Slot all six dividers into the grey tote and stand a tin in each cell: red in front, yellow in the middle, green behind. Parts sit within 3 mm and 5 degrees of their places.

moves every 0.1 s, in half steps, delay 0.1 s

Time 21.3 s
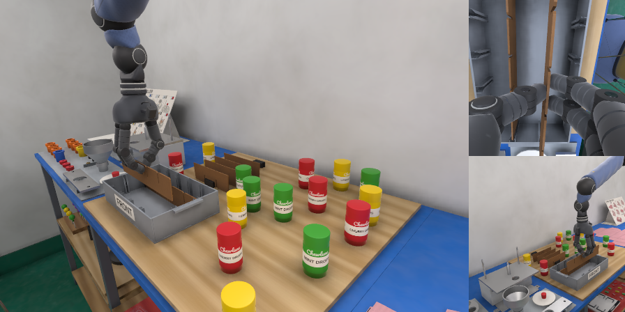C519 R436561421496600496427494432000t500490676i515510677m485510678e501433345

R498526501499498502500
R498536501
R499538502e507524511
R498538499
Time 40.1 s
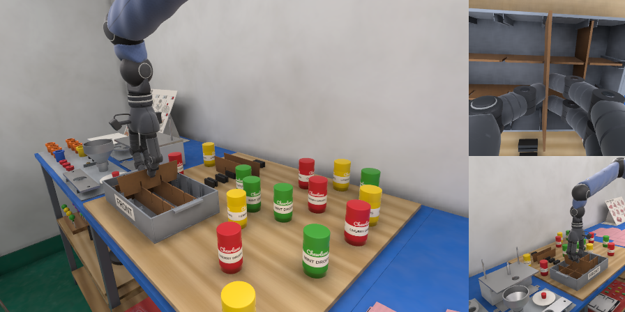C519 R436570432495600505434493575000t500489676i515508678m485509678e506450349

R496536501e507526506
R498534501e507528504
R498526501e508522500
R498518499e507516498
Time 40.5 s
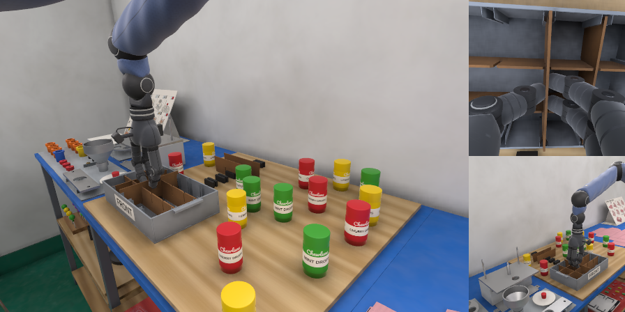C519 R436578432495600505434493575000t500489676i515508678m485509678e507456351

Re505510497
R496502501
hold
R498498501
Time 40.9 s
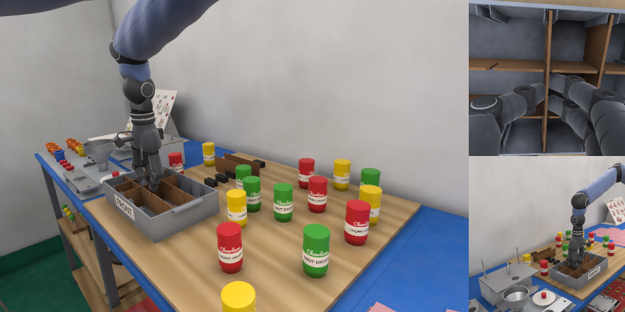C519 R436580432495600505434493575000t500489676i515508678m485509678e507458351

Rt500511495i500490496m500491496
R498500501t500504499i500497499m500497499
Rt500499500i500501500m500501500
Rt500498500i500502500m500502500
Rt500497500i500503500m500503500
Rt500496500i500504500m500504500
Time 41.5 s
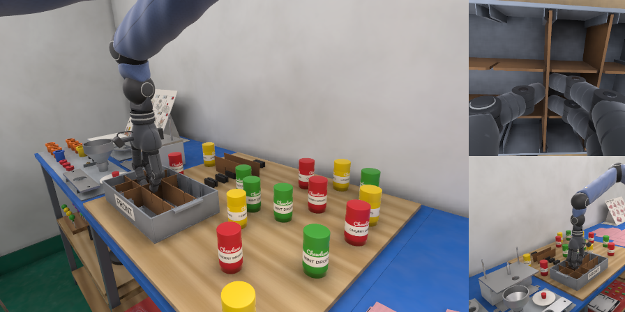C519 R436580432496600505434493575001t500487677i515510678m485511678e507458351

Rt500494500i500507500m500506500
Rt500496500
Rt500498500
R498496499
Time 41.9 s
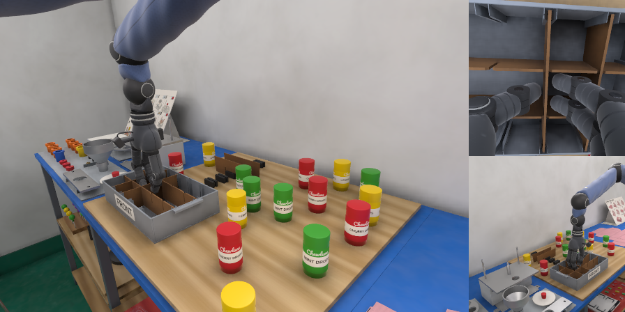C519 R436580432495600505434493575013t500481677i515516678m485516678e507458351

R499478502500496500500
R503460505500488500500
R512448510500478500500e496462484
R520448516500468500500e494458484
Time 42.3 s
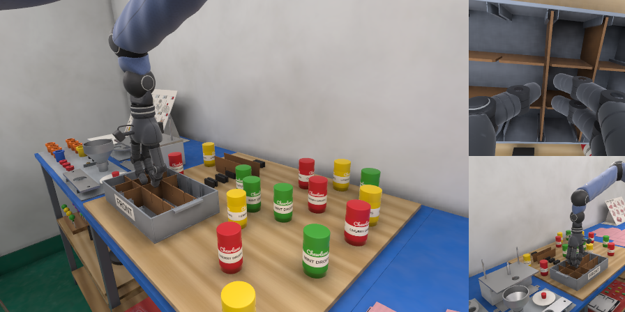C519 R437574432495600505429493570014t500481677i515517678m485517678e507455350

R529454523500464500500e493466488
R537464530500464500500e494474492
R544472534500464500500e495478494
R546480535500464500500
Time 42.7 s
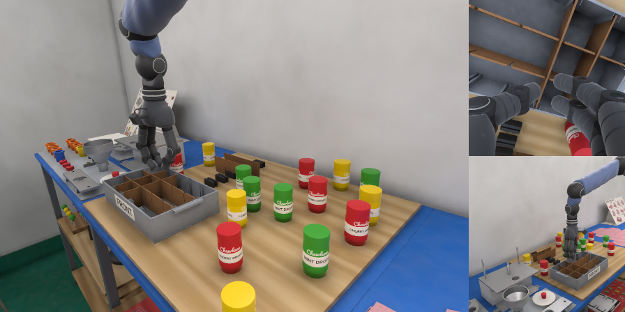C519 R445565438494600504413493549014t500481677i515517678m485517678e505447348

R545488537500462500500
R545492537501464498500
R547496537501464498500
R547498537501464498500e486488519
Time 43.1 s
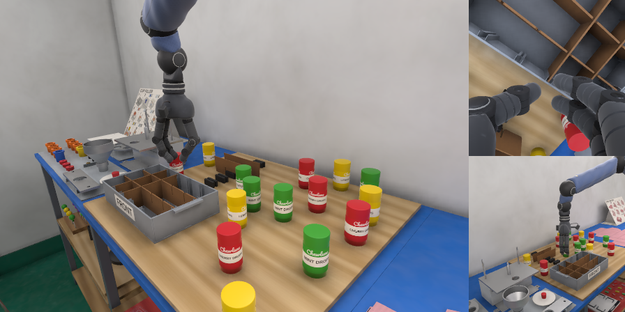C519 R456563446493600501403493523014t500481677i515517678m485517678e504444349

R547500537501464498500
R546502535501464498500
R545508537501462498500
R547508537501462498500
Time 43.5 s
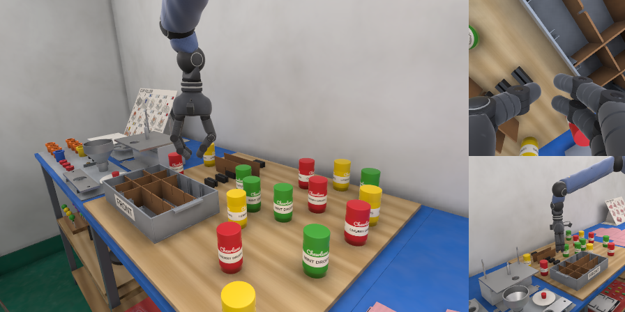C519 R466564453493600499400493495014t500481677i515517678m485517678e500441354

R547508537502464499500
R545510537502464499500e480496532
R546512535501464498500e476496537
R544510536501464498500
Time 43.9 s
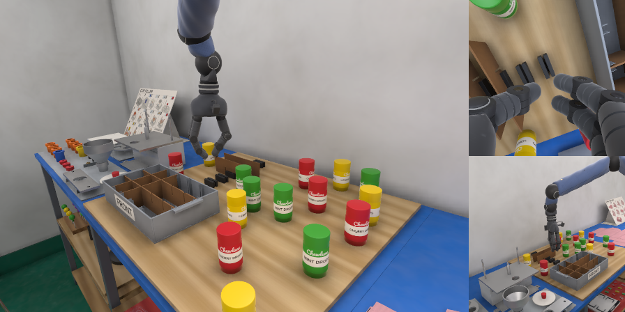C519 R477567461493600498406493467014t500481677i515517678m485517678e497441360

R544512534501464498500
R544514534501466498500
R539512530502470499500
R530510526502474499500
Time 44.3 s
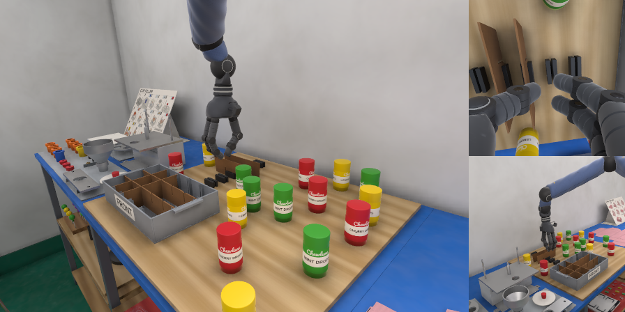C519 R487570469494600496418493443014t500481677i515517678m485517678e491441368

R522506517501480498500
R513504512501488498500
R505500506501494498500
hold
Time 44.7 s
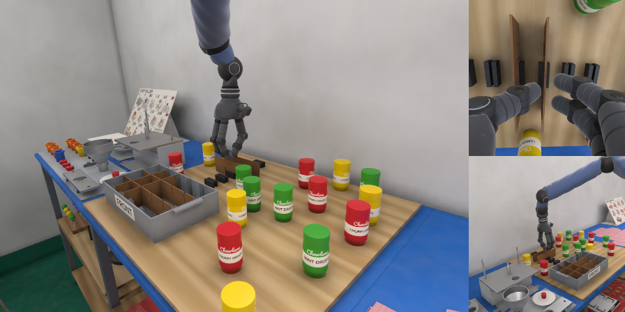C519 R492572473495600496426493433014t500481677i515517678m485517678e489442373

hold
hold
R496510501
R496522501
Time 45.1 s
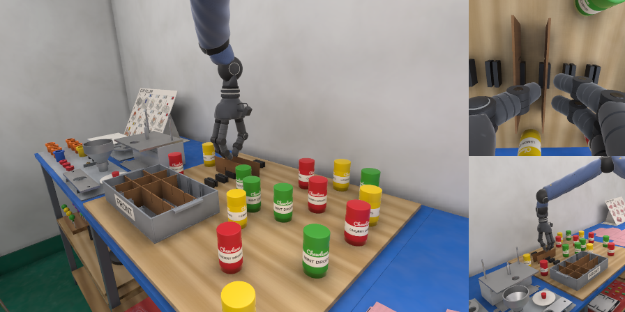C519 R492572472495600496426493433014t500481677i515517678m485517678e489442373

R498528501
R498530501t500504500i500495500m500496500
R496524501t500505500i500494500m500495500
R496514499t500505500m500495500
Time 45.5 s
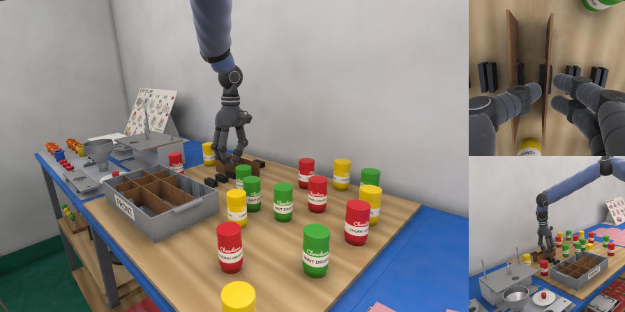C519 R492579473495600495426493433010t500483677i515516679m485516678e489446374

R498506499t500505500i500494500m500495500
Rt500505500i500494500m500495500
Rt500505500m500495500
Rt500503498i500497498m500498499
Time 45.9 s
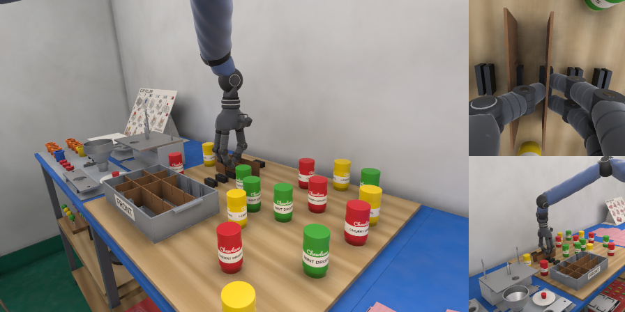C519 R492581473495600496426493433000t500488677i515510679m485511679e490448375

R496494501t500509495i500493496m500494497
R496476501t500514493i500489494m500490495
R495456496500502500500t500515493i500488495m500489495e493474494
R486444485500514500500i500488495m500489495
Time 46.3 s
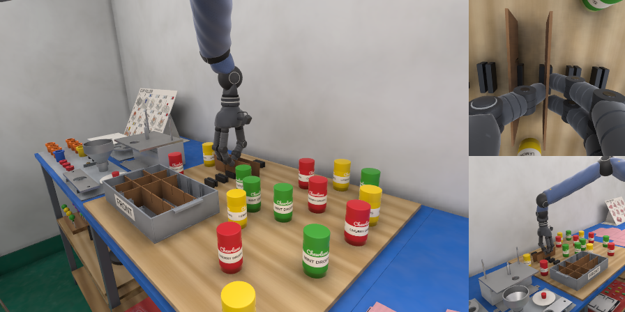C519 R492578473495600496426493433000t500489676i515509678m485510678e490446374

R475446474500526500500
R467456463500534500500
R464468460500536500500
R462474459500538500500
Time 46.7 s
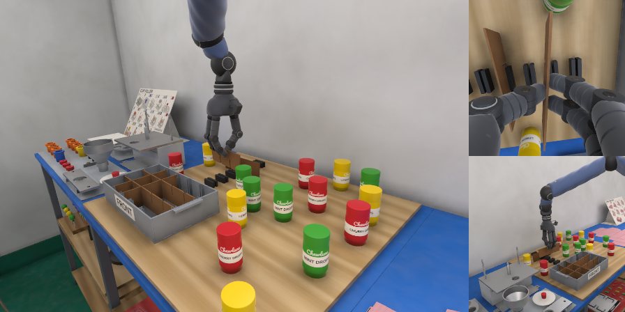C519 R487567466495600497414494449000t500489676i515509678m485510678e492440366

R460476459498538501500
R458480458498536501500e522500463
R459482456499538502500e522500461
R459482454499538502500
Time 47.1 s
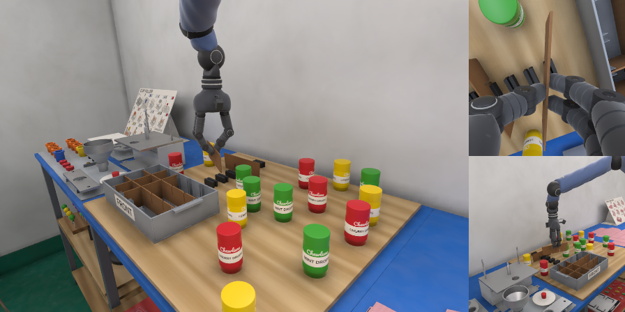C519 R478563457494600499403494475000t500489676i515509678m485510678e498439356

R459484456498538501500
R457488456498538501500
R459488456500536500500
R459488456500536500500
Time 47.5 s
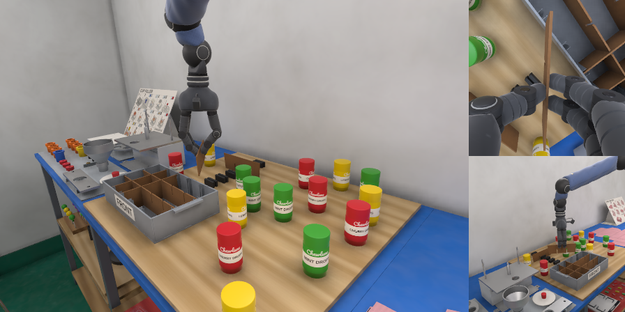C519 R470560447494600501400494504000t500489676i515509678m485510678e502439347

R459488456498538501500e516508469
R457490456498538501500e512504472
R459492456499538502500e513506470
R457494456499538502500
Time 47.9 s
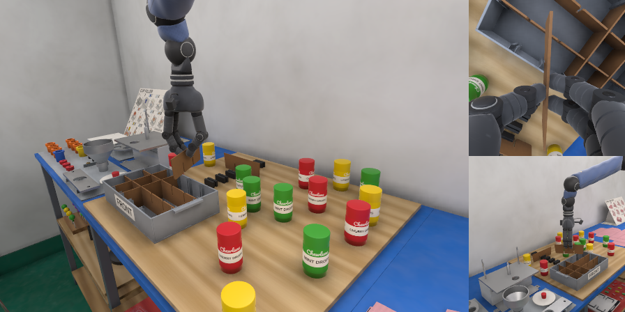C519 R461558437495600502406494533000t500489676i515509678m485510678e506440340

R457496454498538501500
R459498456498536499500
R459500456500536500500
R461504461499534502500e510512482
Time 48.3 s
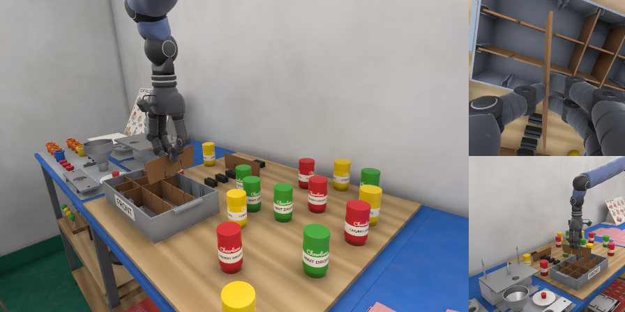C519 R453558427496600504419494558000t500489676i515509678m485510678e508441334

R468508467499528502500e508512486
R477512479498520501500e506512495
R486514490498514499500
hold
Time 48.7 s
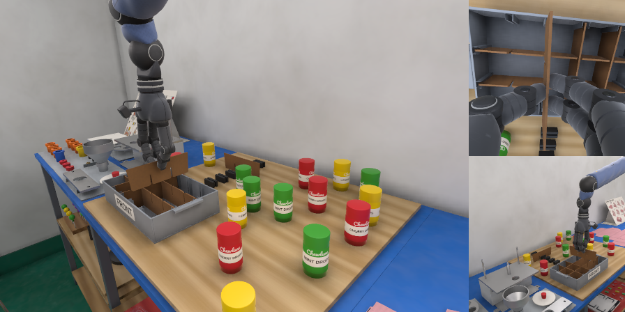C519 R447560421496600504432494573000t500489676i515509678m485510678e510443332

R496500499499502502500
hold
R498498499500500500500
R498500501
